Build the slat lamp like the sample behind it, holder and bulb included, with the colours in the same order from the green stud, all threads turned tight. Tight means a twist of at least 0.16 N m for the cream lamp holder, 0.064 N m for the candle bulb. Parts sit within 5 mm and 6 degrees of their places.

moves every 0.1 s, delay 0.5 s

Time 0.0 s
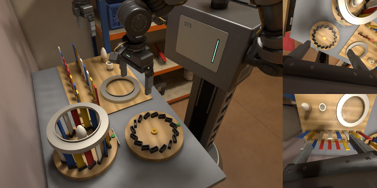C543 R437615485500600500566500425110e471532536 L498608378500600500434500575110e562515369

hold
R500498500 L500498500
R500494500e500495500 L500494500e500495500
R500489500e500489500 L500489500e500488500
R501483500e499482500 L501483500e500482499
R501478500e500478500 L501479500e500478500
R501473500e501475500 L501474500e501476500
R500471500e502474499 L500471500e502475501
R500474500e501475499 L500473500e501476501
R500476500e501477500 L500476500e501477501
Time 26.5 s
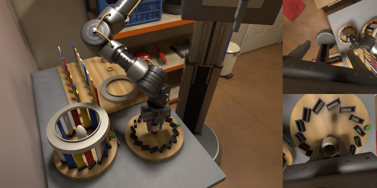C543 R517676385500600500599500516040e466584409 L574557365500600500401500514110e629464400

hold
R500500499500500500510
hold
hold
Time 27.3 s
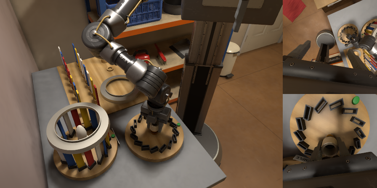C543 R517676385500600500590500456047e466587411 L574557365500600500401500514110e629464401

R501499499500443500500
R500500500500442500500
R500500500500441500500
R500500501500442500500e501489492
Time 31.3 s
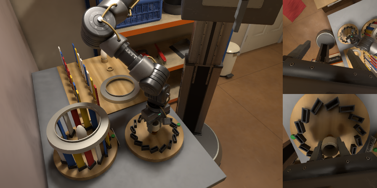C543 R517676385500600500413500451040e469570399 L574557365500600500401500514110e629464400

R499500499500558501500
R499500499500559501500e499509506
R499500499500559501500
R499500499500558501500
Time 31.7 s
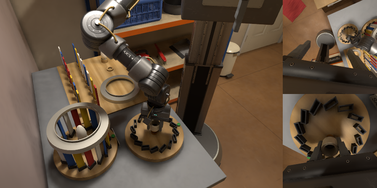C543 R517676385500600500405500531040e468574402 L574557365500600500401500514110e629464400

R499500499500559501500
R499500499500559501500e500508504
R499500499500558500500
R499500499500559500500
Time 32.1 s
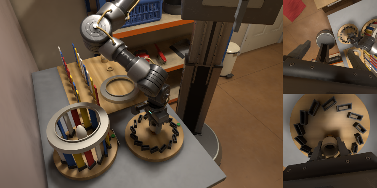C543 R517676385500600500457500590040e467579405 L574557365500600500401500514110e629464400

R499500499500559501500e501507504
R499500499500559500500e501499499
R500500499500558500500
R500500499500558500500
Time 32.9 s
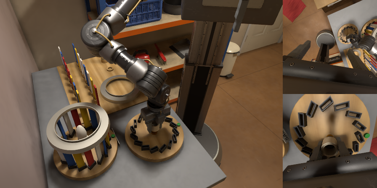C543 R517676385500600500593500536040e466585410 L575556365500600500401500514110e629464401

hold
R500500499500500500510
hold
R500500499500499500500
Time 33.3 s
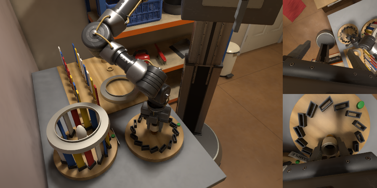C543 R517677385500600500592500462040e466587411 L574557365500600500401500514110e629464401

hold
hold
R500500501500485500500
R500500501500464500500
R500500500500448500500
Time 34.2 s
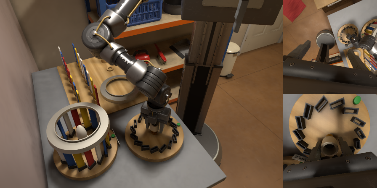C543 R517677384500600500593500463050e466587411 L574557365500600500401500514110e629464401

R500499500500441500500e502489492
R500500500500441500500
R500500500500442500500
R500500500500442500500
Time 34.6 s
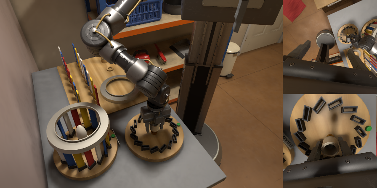C543 R517677384500600500592500538050e466584409 L574557365500600500401500514110e629464401

R500499499500442500500
R500500500500441500500e503489491
R500500500500441500500
R500500500500441500500
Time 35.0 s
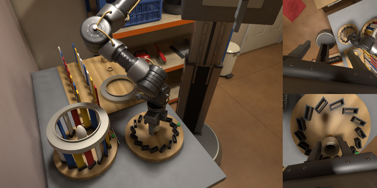C543 R517677385500600500535500594050e467580406 L574556365500600500401500514110e629464400

R501499500500442500500
R500499500500441500500e504487491
R500500501500441500500
R500500500500442500500
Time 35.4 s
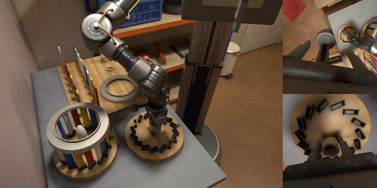C543 R517677384500600500456500590050e467576403 L574557365500600500401500514110e629464400

R501500500500442500500
R500499500500441500500
R500500501500441500500e506488491
R500500500500441500500e504494495
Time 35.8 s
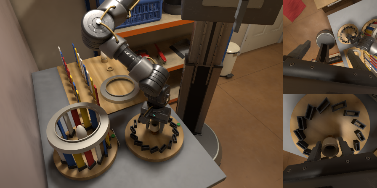C543 R517677384500600500404500528050e469572400 L574557365500600500401500514110e629464401

R500500500501442500500
R500500500501456500500
R500499500500477500500
hold
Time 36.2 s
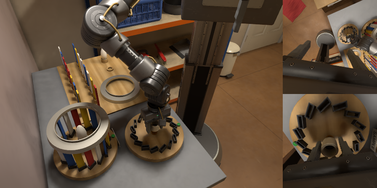C543 R517677384500600500414500449050e471568397 L574557365500600500401500514110e629464400

R500500500500500500482
hold
R500500500
hold
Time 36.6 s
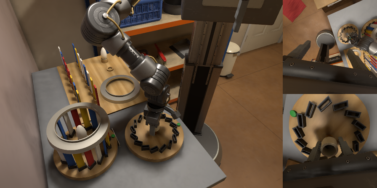C543 R517677384500600500472500404050e472565395 L574557365500600500401500514110e629464401

hold
R500499499499514500500
R500500499499536500500
R500500499500553500500
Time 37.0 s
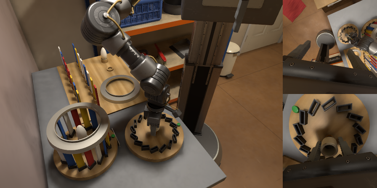C543 R517677384500600500478500403047e472565395 L574557365500600500401500514110e629464401

R500500499499559500500
R500500499499559500500
R500500499500559500500
R500500499500559501500
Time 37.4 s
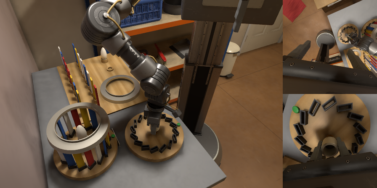C543 R517677385500600500472500404040e472565395 L575557365500600500401500514110e629464401

R500500499499559501500
R499500499500559501500e498509506
R499500499500559501500
R499500499500559501500
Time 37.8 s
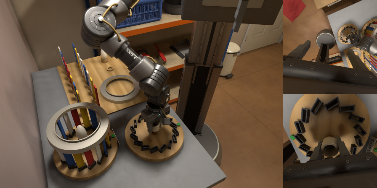C543 R517677385500600500413500451040e469570399 L574557365500600500401500514110e629464401

R499500499500559501500
R499500499500559501500e500508505
R499500499500559501500
R499500499500559501500
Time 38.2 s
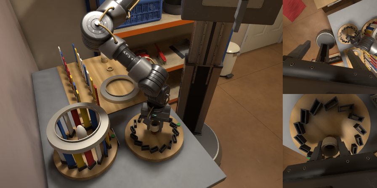C543 R517677385500600500405500530040e468575402 L574557365500600500401500514110e629464401

R499500499500559501500
R499500499500558500500e500507504
R499500499500559500500
R500500499501559500500
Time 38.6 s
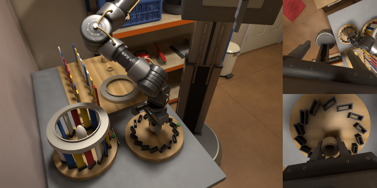C543 R517677385500600500457500590040e467579405 L574557365500600500401500514110e629464400

R500500499500559500500
R500500499500559500500e501501500
R500500499500559500500
R500500499500558500500e500501501
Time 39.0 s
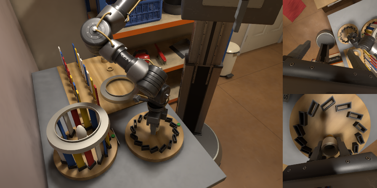C543 R517677385500600500536500593040e466583408 L575557365500600500401500514110e629464400

R500500499500558500500
R500500499500544500500
R500500499500522500500
hold
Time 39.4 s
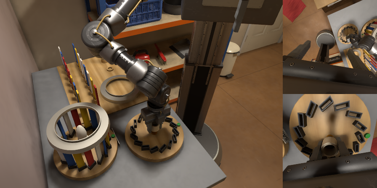C543 R517677385500600500593500536040e466585410 L574556365500600500401500514110e629464401

hold
R500500499500500500510
hold
hold
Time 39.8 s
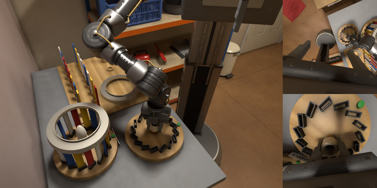C543 R517677385500600500593500462040e467587411 L575557365500600500401500514110e629464400

hold
hold
R500499501500485500500
R500499501500463500500
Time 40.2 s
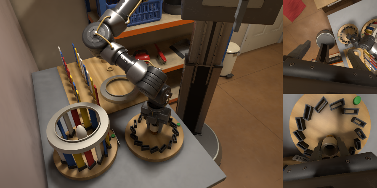C543 R517677385500600500590500457040e467587411 L575557365500600500401500514110e629464400

R500500500500448500500
R500500500500442500500e500490493
R500500500501441500500
R500499500500441500500
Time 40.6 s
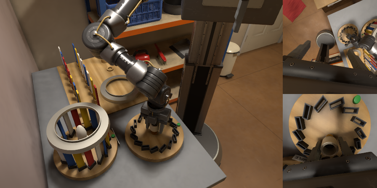C543 R517677384500600500590500457050e467587411 L574557365500600500401500514110e629464400

R501500500500442500500
R500500500500441500500e501489492
R500500500501441500500
R500499500500442500500
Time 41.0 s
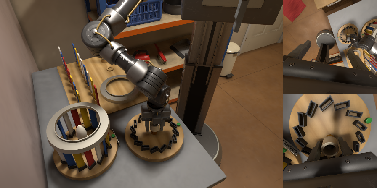C543 R517677385500600500598500518050e467585409 L574557365500600500401500514110e629464400

R500500500500442500500
R500500500500441500500
R500500500500441500500e503488491
R501499500500442500500
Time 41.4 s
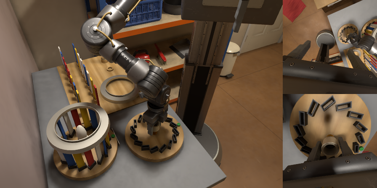C543 R517677385500600500554500584050e467581407 L574557365500600500401500514110e629464400

R500499500500441500500
R500500500500442500500
R500500500500441500500
R500500501500441500500e506488490
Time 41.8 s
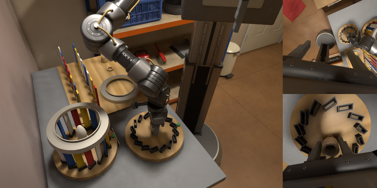C543 R517677384500600500475500597050e467577404 L574557365500600500401500514110e629464400

R500499500500442500500
R500499500500442500500
R501500500501442500500
R500500500500442500500
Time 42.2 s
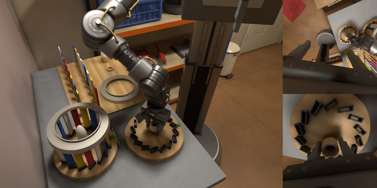C543 R517677384500600500412500548050e468573401 L575557365500600500401500514110e629464400

R500500500500442500500e503497497
R500499500500441500500
R500500500500455500500e500500500
R500500500500478500500
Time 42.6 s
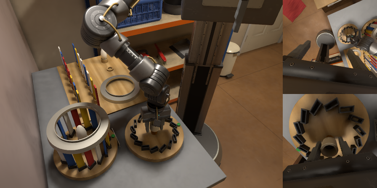C543 R517677384500600500405500468050e470568397 L574557365500600500401500514110e629464400

hold
R500500500500500500482
hold
hold
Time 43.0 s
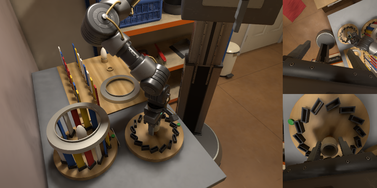C543 R517677385500600500459500409050e472566395 L574557365500600500401500514110e629464401

hold
hold
R500499499500514500500
R500499499500535500500
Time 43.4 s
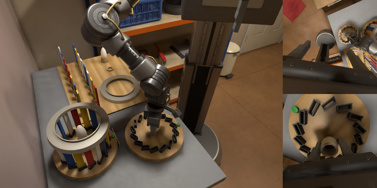C543 R517677385500600500477500403050e472566395 L574557365500600500401500514110e629464400

R500500499499551500500
R500500499499557500500
R500500498500557500500
R500500498500558500500
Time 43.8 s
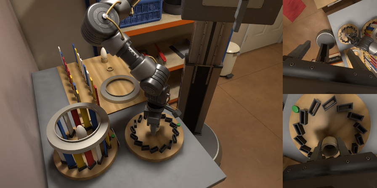C543 R517677385500600500477500403040e472566395 L575557365500600500401500514110e629464400

R500500498499558500500e497508506
R500500498499557500500
R500500498500557500500
R499500498500557501500
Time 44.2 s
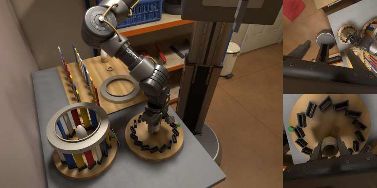C543 R517677385500600500426500432040e470570398 L574557365500600500401500514110e629464400

R499500498500557501500
R499500498500557501500
R499500498500557501500
R499500499500558501500e499507505
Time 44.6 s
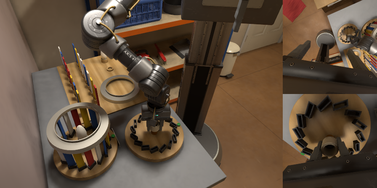C543 R517677385500600500400500506040e468574401 L574557365500600500401500514110e629464401

R499500499500557501500
R499500499500557501500
R499500499500558501500
R499500499500557500500
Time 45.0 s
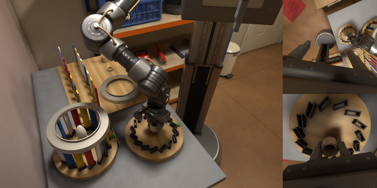C543 R517677385500600500434500575040e467578405 L575556365500600500401500514110e629464401

R499500499500554500500e500506504
R499500499500549500500
R499500499500543500500
R499500499500537500500e501500499
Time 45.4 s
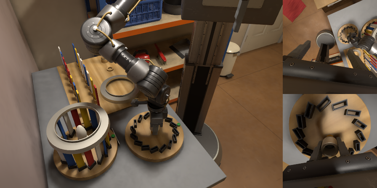C543 R517677385500600500508500600040e466582407 L575557365500600500401500514110e629464400

R499500499500532500500e501495496
R499500499500527500500
R499500499500522500500
R499500500500518500500
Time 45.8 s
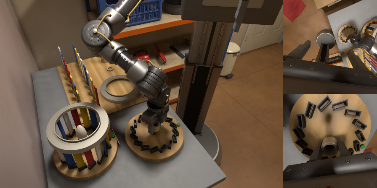C543 R517677385500600500574500567040e466585410 L575557365500600500401500514110e629464401

R500500500500515500500
R500500500500512500500
R500500500500510500500
R500500500500508500500
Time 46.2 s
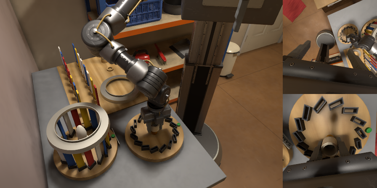C543 R517677385500600500596500527040e466585409 L575556365500600500401500514110e629464400

R500499500500505500500
hold
hold
hold
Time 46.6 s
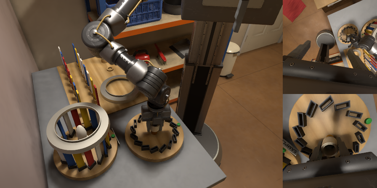C543 R517677385500600500600500507040e467586410 L574557365500600500401500514110e629464400

hold
hold
hold
R500499499500502500520
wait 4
R500500501
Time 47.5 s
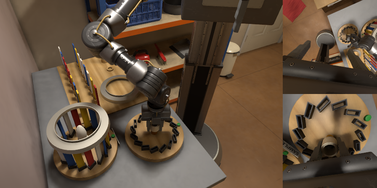C543 R517677385500600500600500501040e467586410 L574557365500600500401500514110e629464400

R500497501
R500488501e497488494
R500478500
R499468501
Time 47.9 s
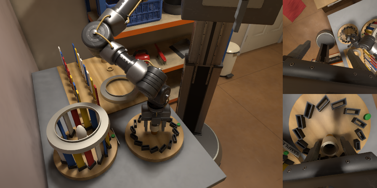C543 R517677384500600500600500500060e467586410 L574557365500600500401500514110e629464400

R496463505501499500500
R487463514500494500500
R477467524500488500500
R466473536500481500500
R459479545501476500500
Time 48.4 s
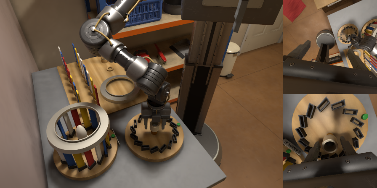C543 R517673384500600500600500499060e465582409 L574557365500600500401500514110e629464400

R455486550501473500500
R454491551501471500500
R454497551500469500500
R455500552500467500500
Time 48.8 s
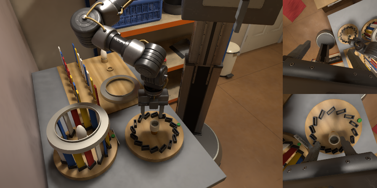C543 R512658389500600499600500507060e458574411 L575557365500600500401500514110e629464400

R456504553500465500500
R457506554500464500500
R458508554500463500500
R460508555500462500500
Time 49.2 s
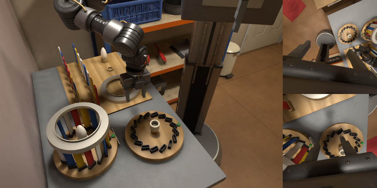C543 R495652408500600500591500542060e442567431 L574557365500600500401500514110e629464400

R462508556500461500500
R463507558500461500500
R465507558500462500500e506464542
R466507558499463500500
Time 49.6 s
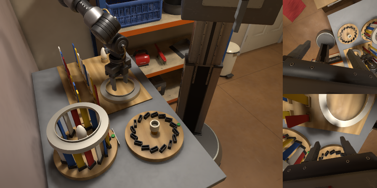C543 R477653430500600500561500579060e431557461 L574557365500600500401500514110e629464400

R466507559499463500500
R467506560500464500500
R470505560500465500500
R473502561500466500500e505488513
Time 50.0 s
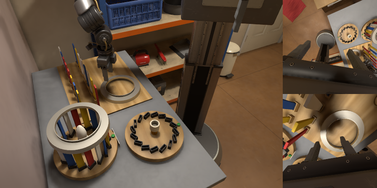C543 R461656453500600501513499599060e430541484 L574557365500600500401500514110e629464400

R478498564499468500500e504491510
R486495565499470500500
R497491567500472501500e497501490
R506489562500476501500e493512481
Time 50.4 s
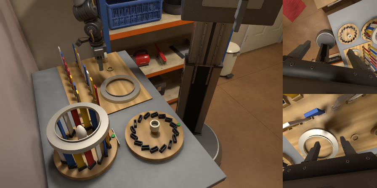C543 R447659477500600500463500593060e433530495 L574556365500600500401500514110e629464401

R512491555500482500500e491525478
R513497542500488500500e493535484
R511506526499494500500e495537488
R507512513
